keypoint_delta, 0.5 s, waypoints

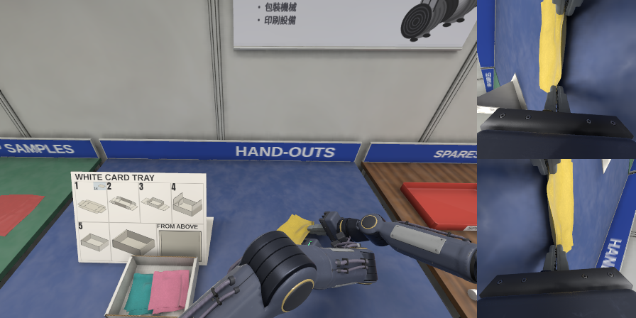R 262 683 479, -53 69 49, -51 -72 46, 2. L 172 684 379, -54 69 48, 51 72 -46, 2. Base. Camera 1512, 0 61 80, 100 0 0

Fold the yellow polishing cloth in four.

R507507494499498503495491506 L506508494493491506499497501
